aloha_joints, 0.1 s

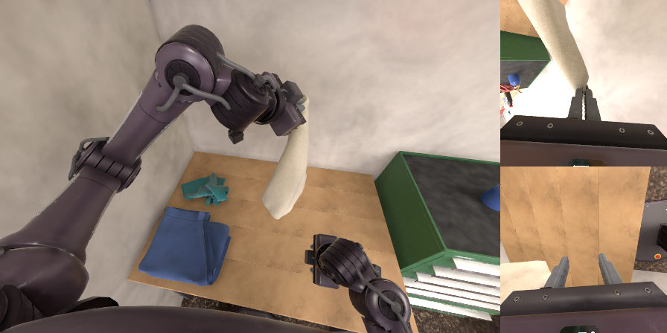R joints -29 12 -12 139 -30 -91 -44, 323 -146 1014, 30 0 -95, -95 0 -30, 50. L joints 70 23 -43 118 -83 -46 90, 535 -36 1363, 75 -48 -45, 66 59 47, 4. Torso joints 896. Base. Head 9 49. Camera 132 12 1605, 65 10 -75, 15 -99 0
[1.220, 0.400, -0.742, 2.051, -1.452, -0.809, 1.569, 0.03, -0.509, 0.209, -0.208, 2.422, -0.517, -1.591, -0.761, 0.45, 0.896, 0.000, 0.000, 0.000, 0.151, 0.850]

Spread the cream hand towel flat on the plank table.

[1.281, 0.470, -0.801, 2.077, -1.449, -0.775, 1.522, 0.00, -0.509, 0.211, -0.208, 2.421, -0.517, -1.589, -0.759, 0.45, 0.897, 0.000, 0.000, 0.000, 0.151, 0.850]
